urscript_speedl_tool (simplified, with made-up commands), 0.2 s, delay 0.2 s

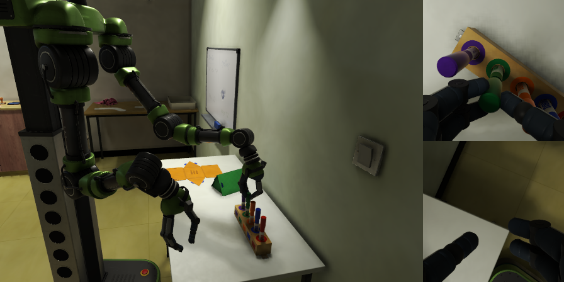R -63 517 596, 22 93 -28, -75 -2 -66, 29, tips 0 -23 146, 12 22 146, -12 23 147. L 165 555 915, -5 99 9, 68 10 -72, 7, tips 0 13 144, 12 -13 146, -12 -10 146. Base. Camera 1458, 1 34 94, 100 -3 0

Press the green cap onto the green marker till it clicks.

right: speedl(in_tool([-0.001, 0.001, -0.002, 0.00, 0.00, 0.00]), a=5)
right: rq_move(197)
right: set_thumb([0.000, 0.000, 0.000])
right: set_index([0.000, 0.000, 0.000])
right: set_middle([0.000, 0.000, 0.000])
left: speedl(in_tool([-0.001, 0.000, 0.041, 0.00, 0.00, 0.00]), a=5)
left: rq_move(255)
left: set_thumb([0.000, 0.011, 0.005])
left: set_index([0.000, 0.006, -0.006])
left: set_middle([0.000, 0.000, 0.000])
set_base([0.000, 0.000, 0.00])
